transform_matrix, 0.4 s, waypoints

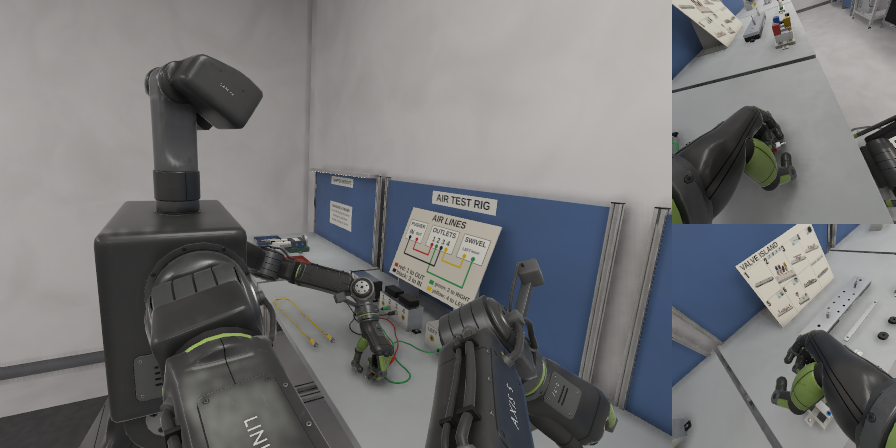R 467 -355 225, 58 50 -65, 49 -85 -22, 12, tips 17 28 106, 17 66 108, 6 44 74, -10 40 66, -21 39 59. L 427 65 1, -35 -9 -93, -26 96 1, 12, tips 17 -28 106, 18 -66 107, 6 -44 74, -10 -40 66, -21 -39 60. Base. Camera 15 -596 535, 42 89 -18, 90 -43 4
right matrix: 0.655 0.487 0.578 0.467 0.190 -0.846 0.497 -0.355 0.731 -0.216 -0.647 0.225; gripper: 0.012; thumb: 0.017 0.028 0.106; index: 0.017 0.066 0.108; middle: 0.006 0.044 0.074; ring: -0.010 0.040 0.066; little: -0.021 0.039 0.059
left matrix: -0.898 -0.263 -0.354 0.427 -0.247 0.965 -0.089 0.065 0.365 0.007 -0.931 0.001; gripper: 0.012; thumb: 0.017 -0.028 0.106; index: 0.018 -0.066 0.107; middle: 0.006 -0.044 0.074; ring: -0.010 -0.040 0.066; little: -0.021 -0.039 0.060
base: 0.000 0.000 0.000

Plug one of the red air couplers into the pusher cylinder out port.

right matrix: 0.654 0.489 0.577 0.467 0.192 -0.845 0.499 -0.355 0.732 -0.216 -0.647 0.224; middle: 0.007 0.043 0.074; ring: -0.010 0.041 0.066
left matrix: -0.870 -0.262 -0.417 0.444 -0.239 0.965 -0.107 0.069 0.431 0.007 -0.902 0.000; index: 0.017 -0.067 0.108; middle: 0.006 -0.043 0.075; ring: -0.010 -0.041 0.067; little: -0.021 -0.040 0.059
